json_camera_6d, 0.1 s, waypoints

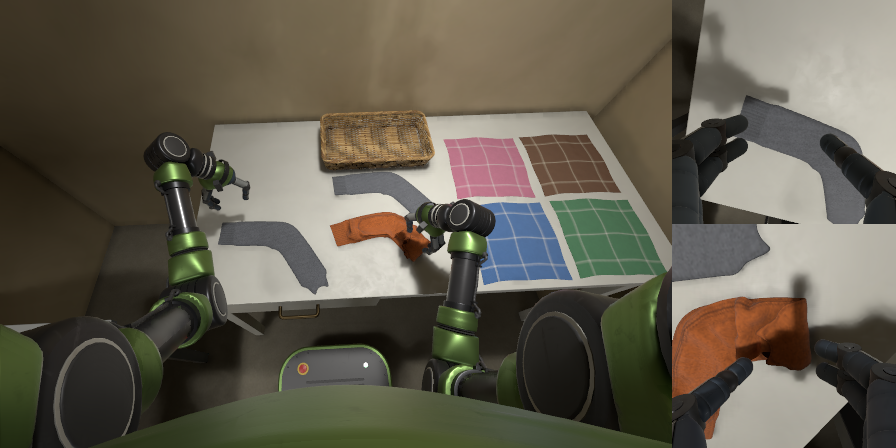R 243 41 868, -2 45 89, 63 70 -34, 56, tips 0 -37 145, 12 36 147, -12 36 146. L -308 -71 871, 0 47 89, 95 -27 14, 65, tips 0 42 146, 12 -40 147, -12 -40 147. Base. Head -3 62. Camera 1663, 0 -47 -88
{"right": {"position": [0.243, 0.041, 0.868], "rotation": [0.779, -0.553, 0.295, 0.626, 0.702, -0.339], "gripper": 0.056, "thumb": [0.000, -0.037, 0.145], "index": [0.012, 0.036, 0.147], "middle": [-0.012, 0.036, 0.146]}, "left": {"position": [-0.308, -0.071, 0.871], "rotation": [-0.301, -0.844, 0.444, 0.954, -0.268, 0.138], "gripper": 0.065, "thumb": [0.000, 0.042, 0.146], "index": [0.012, -0.040, 0.147], "middle": [-0.012, -0.040, 0.147]}, "base": [0.000, 0.000, 0.000], "head": [-0.052, 1.082]}

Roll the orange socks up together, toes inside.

{"right": {"position": [0.246, 0.052, 0.877], "rotation": [0.774, -0.561, 0.295, 0.628, 0.742, -0.236], "gripper": 0.053, "thumb": [0.000, -0.033, 0.145], "index": [0.012, 0.034, 0.147], "middle": [-0.012, 0.033, 0.146]}, "left": {"position": [-0.309, -0.071, 0.871], "rotation": [-0.301, -0.844, 0.444, 0.954, -0.268, 0.138], "gripper": 0.065, "thumb": [0.000, 0.042, 0.146], "index": [0.012, -0.041, 0.147], "middle": [-0.012, -0.041, 0.147]}, "base": [0.000, 0.000, 0.000], "head": [-0.053, 1.082]}
